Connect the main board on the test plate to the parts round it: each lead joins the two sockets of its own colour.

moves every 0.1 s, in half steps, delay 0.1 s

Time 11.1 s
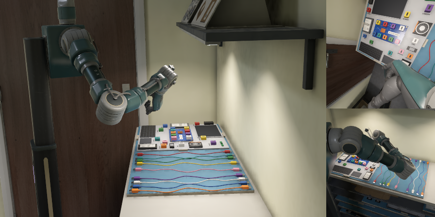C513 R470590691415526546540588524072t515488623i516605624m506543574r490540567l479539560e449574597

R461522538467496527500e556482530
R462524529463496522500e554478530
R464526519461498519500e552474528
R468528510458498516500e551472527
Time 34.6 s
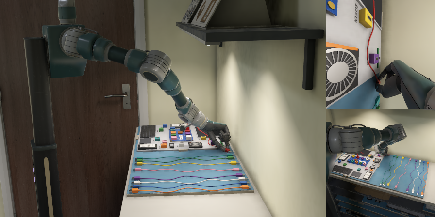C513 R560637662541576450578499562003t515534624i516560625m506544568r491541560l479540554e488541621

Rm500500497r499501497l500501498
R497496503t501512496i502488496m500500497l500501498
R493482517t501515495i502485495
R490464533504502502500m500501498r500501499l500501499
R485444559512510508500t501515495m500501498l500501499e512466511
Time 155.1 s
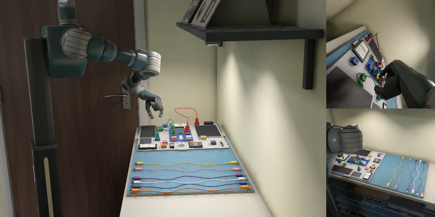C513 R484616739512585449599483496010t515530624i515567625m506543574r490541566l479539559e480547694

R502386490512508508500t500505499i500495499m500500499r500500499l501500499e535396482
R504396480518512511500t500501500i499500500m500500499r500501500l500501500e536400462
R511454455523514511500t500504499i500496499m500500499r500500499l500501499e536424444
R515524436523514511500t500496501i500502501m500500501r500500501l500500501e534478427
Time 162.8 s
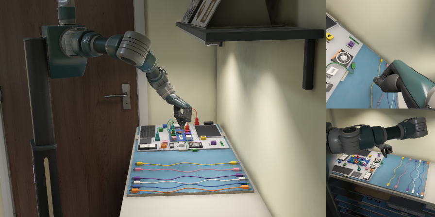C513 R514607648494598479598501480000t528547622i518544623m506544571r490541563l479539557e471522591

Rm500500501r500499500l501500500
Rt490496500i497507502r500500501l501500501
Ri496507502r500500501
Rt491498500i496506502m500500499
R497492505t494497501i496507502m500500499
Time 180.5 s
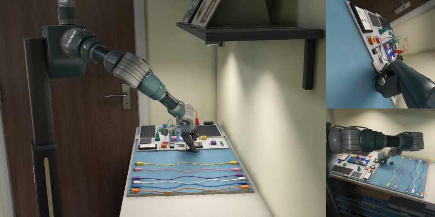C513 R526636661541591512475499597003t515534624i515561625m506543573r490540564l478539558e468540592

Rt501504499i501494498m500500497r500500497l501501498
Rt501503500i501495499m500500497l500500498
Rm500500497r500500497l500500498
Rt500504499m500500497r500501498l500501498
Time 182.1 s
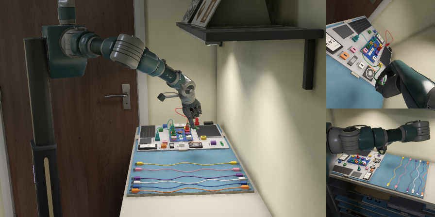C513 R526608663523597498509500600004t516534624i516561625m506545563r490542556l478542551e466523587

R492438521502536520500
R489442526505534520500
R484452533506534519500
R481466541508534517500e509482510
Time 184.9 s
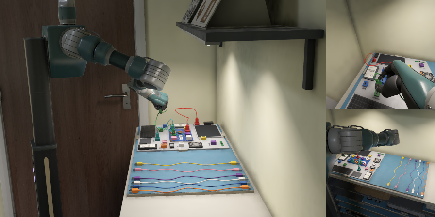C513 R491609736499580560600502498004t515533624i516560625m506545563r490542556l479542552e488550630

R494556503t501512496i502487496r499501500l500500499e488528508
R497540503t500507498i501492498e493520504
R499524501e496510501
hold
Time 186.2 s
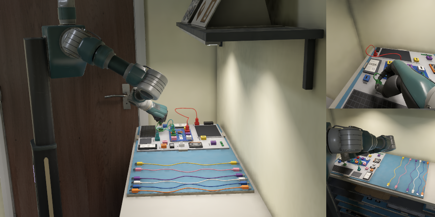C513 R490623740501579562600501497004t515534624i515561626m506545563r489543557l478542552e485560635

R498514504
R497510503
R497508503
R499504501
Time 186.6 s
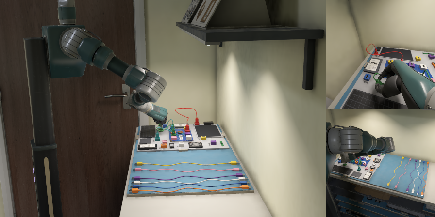C513 R490626741501578563600500497004t515534624i515561626m506545563r489543557l478542552e484563636

R499502501
R496502501
R496502501
R497502500
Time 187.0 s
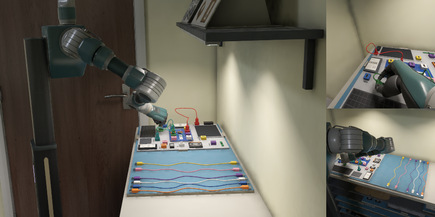C513 R490627741501578563600500497004t515534624i515561626m506545563r489543557l478542552e483563636

R499500499489498499500e511486512
R500498497476498500500
R499498499470496500500
R497498497469496498500
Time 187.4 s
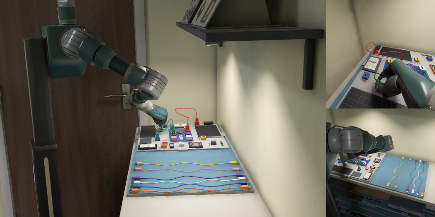C513 R490627740501584554600500498004t515534624i515560626m506545563r489543557l478542552e485561639

R497498494469496498500t500508498i501490497e516476536
R497500494469498498500t500510497i502488496
R497500494469498498500t500512497i502487496l501500500
R497502494472498498500t500510497i502489497r500500499
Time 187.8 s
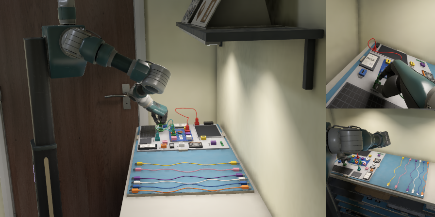C513 R490627738500594535600499501003t516534624i516560625m506545563r489543557l478542552e488557646

R497502497480498499500t500512496i502487496l500500499
Rt501514495i503485495
Rt501516495i503483494
Rt501517494i503482493
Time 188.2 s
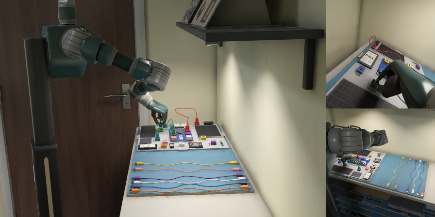C513 R490627737500597524600499502003t516534624i516560626m506545563r490543556l478542551e489555650

Rt502521492i503478491
R498500504496502498500t503531486i505468484l501500501
R497500505490504498500t504533484i505466482
R495502507t504533484l501500500
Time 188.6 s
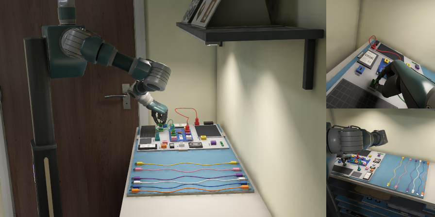C513 R490627737501598522600498501002t515535624i518559626m506545563r490543556l478542551e489555651

R496506504496502498500t504530486i505469484
R496510498t504533484i506466482e500500506
R496514498500500497500
R494516500500500497500
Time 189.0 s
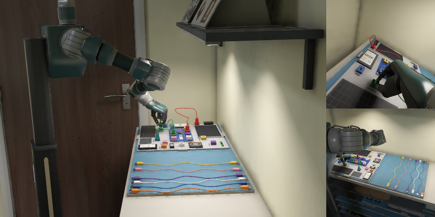C513 R490627737503598520600497500002t515535624i516559625m506545563r490543556l478542551e489555654

R494520500500500497500
R493522498499500493500
R492522497498500491500
R497520500498500504500
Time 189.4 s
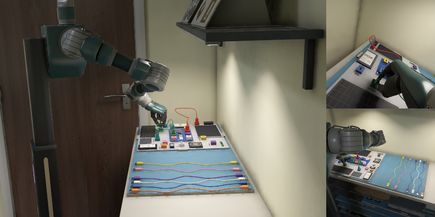C513 R490628737507598520600493500001t515536624i516560626m506545563r490543556l478542551e489556655

R504518502498500518500
R499518501498498507500
R491520502501498489500e495510512
R493520501500500497500
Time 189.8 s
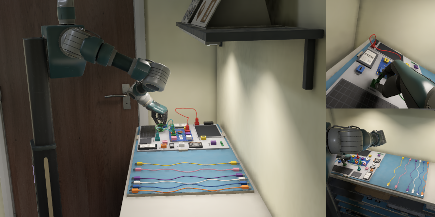C513 R490629737504598520600496500001t515536624i516560626m506545563r490543556l478542551e489556654

R500518500498500515500
R497514497498500507500
R492514497499500487500
R492514497499500490500
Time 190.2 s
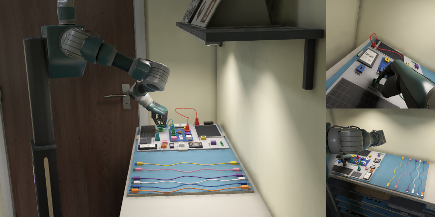C513 R490629738504598520600496500002t515535624i516559626m506545563r490543556l478542551e489556654

R494514500498500504500
R497514500
hold
hold
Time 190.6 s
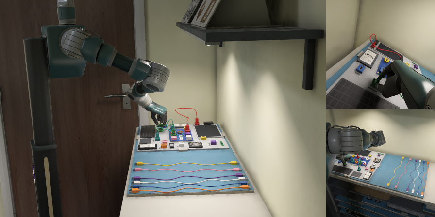C513 R490629738504598520600496500001t515536624i516559626m506545563r490543556l478542551e489557655

R497506500t503527489i505472487m500501499
R499498501500500500500t502519493i503479492
R497494503t501514495i502484494
R496492501t501512497i502487496
Rt501508498i502491497
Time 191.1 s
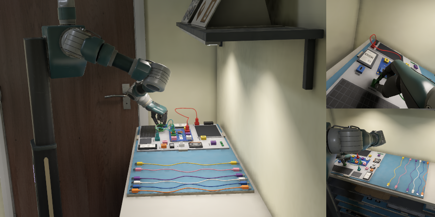C513 R490629738504598520600496500003t515535624i516560626m506546562r490543556l478542551e489557654

Rt501507498m500499501l500500501
Rt501507498i501492498m500499502r500499501
Rt501506498i501493498m500499503r500499502l501499502
Rt500505499i500493498l500500501
Rt500502499i500496498m500500502r500500502l500500502
Rt500497500i499501499m500498504r500500502l500499503
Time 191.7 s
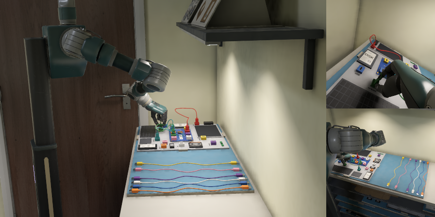C513 R490629738504598520600496499004t515534624i515561626m506544565r490542558l478541552e489556654

Rt501494500i500505499m500499507r500498506l501498506
Rt501494500i500505500m500500505r500499504
Ri500505500m500501504l501499504
Rt500498500r500500502
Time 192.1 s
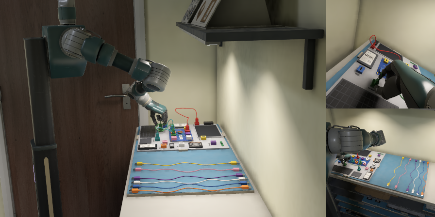C513 R490628738504598520600496500011t515528624i515565625m507543571r490541563l478539558e489556654

Rm500500502r500500502
Rm500500502
R499498501r500500502
R499492501i499500500
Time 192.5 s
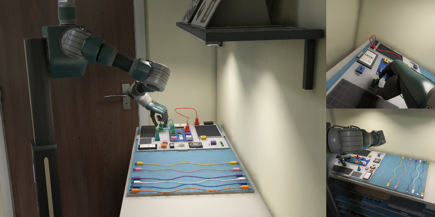C513 R490628738504598520600496500013t515527624i515567625m507544574r490541565l479539559e489556654

R497474500r500499501e508482500
R497450500e513470496
R497422497i500499500e516458491
R496400493e519450483
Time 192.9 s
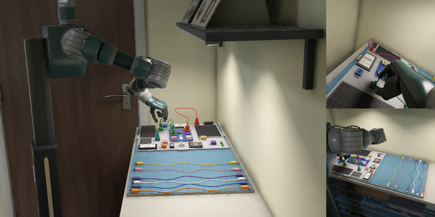C513 R490621738504598520600496500014t515527624i515567625m507544574r490540566l479539559e490553654

R494390484e518446478
R493394474497502500500e517446474
R491410460494510500500e513452478
R486434448490520501500
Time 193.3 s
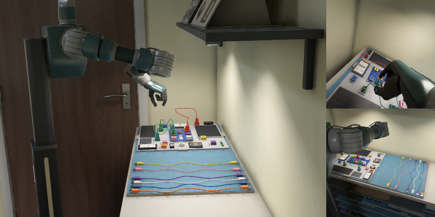C513 R490599733505598519600495499013t515527624i515567625m507544574r490540566l479539559e494542650

R485464441483526502500e504480496
R486486440479530503500e507470507
R486498443480534505500e508458517
R487500444480536505500e507452520
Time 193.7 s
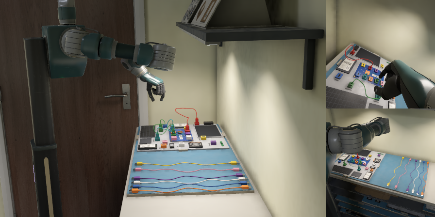C513 R487592720506600507598496480013t515527624i515567625m507544574r490540566l479539559e495536649

R487502447478534506500e508454515
R490502447480534507500e503454516
R491502449481534509500e504452507
R490500450481534512500e503452506
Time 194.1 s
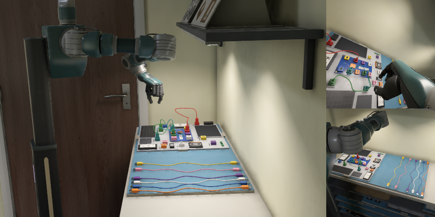C513 R485592708501600492590496458013t515527624i515567625m507544574r490540566l479539559e497526652

R490498453481534512500
R493500453481534512500
R493502450484534512500
R493502450485534513500
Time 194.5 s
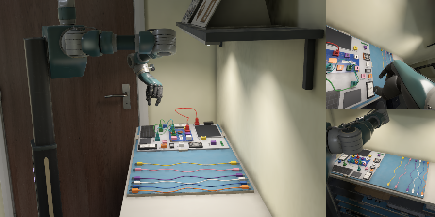C513 R483592697489597481578497437013t515527624i515567625m507544574r490540566l479539559e497521651

R493502450486534515500
R491504451486534515500
R493506450488534516500
R493508450488534516500
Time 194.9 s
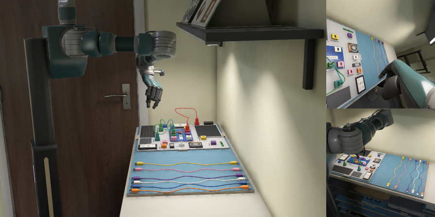C513 R481593686473593476560497420013t515527624i515567625m507544574r490540566l479539559e497523644

R491510449489534518500
R491514449490532519500
R492516446490532519500
R492518446492532518500
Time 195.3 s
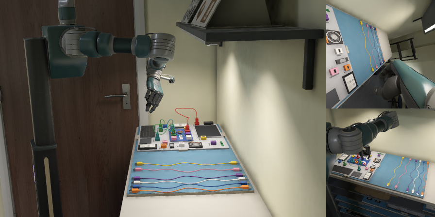C513 R479595675455587479540498408013t515527624i515567625m507544574r490540566l479539559e495525635

R492520443495534518500
R492522443496534520500
R490526441496534520500
R488530438497532521500e497442481
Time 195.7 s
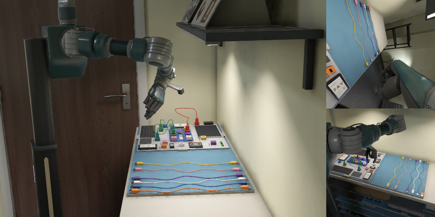C513 R478599664439579489517498401013t515527624i515567625m507544574r490540566l479539559e491528623

R487538431499530520500e501430489
R490542426499530514500
R485556417501518510500
R482564414
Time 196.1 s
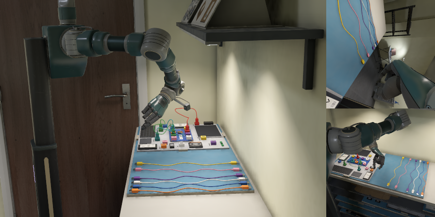C513 R475608650428570503495499400013t515527624i515567625m507544574r490540566l479539559e489521617

R483566421e475532458
R485564433e475540463
R487556447497500500500
R488548457
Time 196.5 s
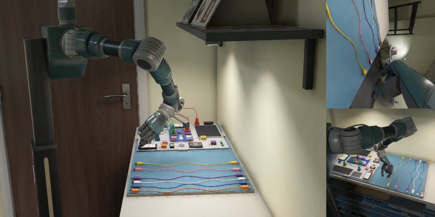C513 R472622634428569503495499400013t515527624i515567625m507544574r490540566l479539559e484528607

R492536470e487522485
R494524481e487520485
R495512491e492512491
hold
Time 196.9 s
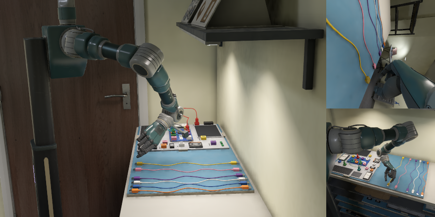C513 R471629628428569503494498400013t515527624i515567625m507544574r490540566l479539559e481533605

hold
R499498501
R499500501
R504512502501500501500
R508526503503500503500
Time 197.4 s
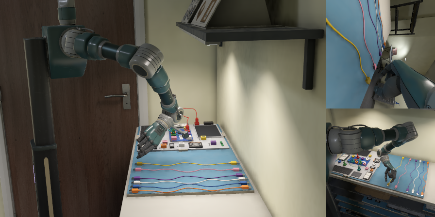C513 R471629628428569503494498400013t515527624i515567625m507544574r490540566l479539559e481534605

R508534503504500504500
R505532503
R501524504
R498514504
